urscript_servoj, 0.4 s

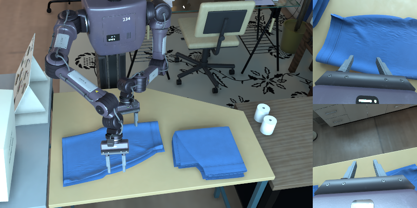R joints 88 23 -99 60 -58 -20 -41, 730 -178 134, 52 -9 -85, -26 -96 -6, 50. L joints 13 -1 -39 103 -30 -96 73, 453 -51 71, 34 -6 -94, 6 -99 8, 69. Torso joints 743. Base. Camera 1596 -366 1363, -67 27 -69, 33 94 5
servoj([1.5289, 0.4059, -1.7197, 1.0430, -1.0080, -0.3490, -0.7085]) # right
rq_move(139) # right
servoj([0.2188, -0.0236, -0.6747, 1.7921, -0.5245, -1.6815, 1.2740]) # left
rq_move(96) # left
set_torso([0.743])
set_base([0.000, 0.000, 0.0000])

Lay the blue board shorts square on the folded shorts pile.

servoj([1.6283, 0.3874, -1.9470, 1.0385, -1.0899, 0.0325, -0.6359]) # right
servoj([0.2189, -0.0237, -0.6746, 1.7917, -0.5257, -1.6807, 1.2754]) # left
